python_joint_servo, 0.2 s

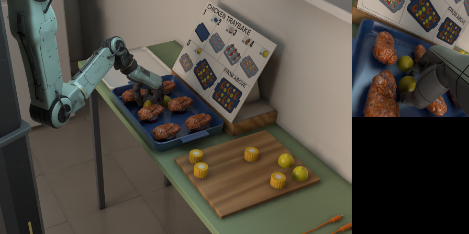R joints -12 -4 109 -33 -88 60, 515 -9 876, 0 0 -100, 63 -78 0, 26, tips 19 25 149, 20 88 150, 8 53 77, -13 50 67. Torso joints 745. Base. Camera -662 -1079 1900, 64 52 -56, 64 -77 2
arm.servo_j([-0.215, -0.061, 1.901, -0.570, -1.529, 1.041])
arm.gripper.move(0.026)
arm.move_thumb(0.019, 0.025, 0.149)
arm.move_index(0.020, 0.088, 0.150)
arm.move_middle(0.008, 0.053, 0.077)
arm.move_ring(-0.013, 0.050, 0.067)
torso.move(0.745)
base.move(0.000, 0.000, 0.000)

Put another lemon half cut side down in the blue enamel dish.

arm.servo_j([-0.215, -0.057, 1.929, -0.570, -1.556, 1.024])
arm.gripper.move(0.030)
arm.move_thumb(0.019, 0.022, 0.149)
arm.move_index(0.020, 0.091, 0.150)
arm.move_middle(0.008, 0.053, 0.076)
base.move(0.000, 0.000, -0.001)
